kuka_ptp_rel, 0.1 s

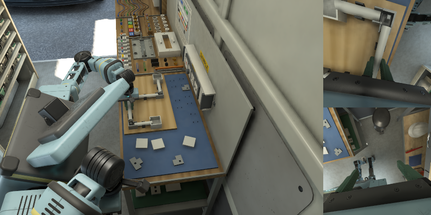R joints 28 130 49 113 -37 102 -130, 331 -278 339, 0 0 -100, 0 -100 0, 110. L joints 122 83 -79 133 96 -97 -39, 371 364 65, 0 0 -100, -100 -1 0, 19. Torso joints 299. Base. Camera 417 -559 1009, 10 69 -72, 99 -13 1

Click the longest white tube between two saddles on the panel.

L: PTP_REL {A1 -0.54, A2 -0.01, A3 -0.27, A4 0.08, A5 -0.59, A6 0.55, A7 0.03}
L: GRIP(9.5)
